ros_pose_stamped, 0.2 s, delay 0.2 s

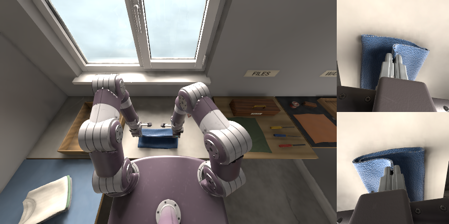R 341 -51 875, 0 0 -100, -100 0 0, 4. L 346 207 876, 0 0 -100, 100 -1 0, 5. Base. Head 0 55. Camera 14 1 1643, 57 0 -82, 0 -100 0
right_pose: {position: {x: 0.3409, y: -0.0514, z: 0.8752}, orientation: {x: 0.707, y: -0.707, z: 0.000, w: 0.001}}
right_gripper: {position: 0.0040}
left_pose: {position: {x: 0.3463, y: 0.2065, z: 0.8763}, orientation: {x: 0.709, y: 0.705, z: 0.001, w: 0.001}}
left_gripper: {position: 0.0045}
base: {forward: 0.0000, left: 0.0000, turn_left: 0.000}
head: {pan: 0.000, tilt: 0.958}

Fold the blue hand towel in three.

right_pose: {position: {x: 0.3063, y: -0.0502, z: 0.8445}, orientation: {x: 0.707, y: -0.707, z: -0.001, w: 0.000}}
right_gripper: {position: 0.0014}
left_pose: {position: {x: 0.3106, y: 0.2078, z: 0.8447}, orientation: {x: 0.709, y: 0.705, z: 0.000, w: 0.001}}
left_gripper: {position: 0.0000}
base: {forward: 0.0001, left: 0.0000, turn_left: 0.000}
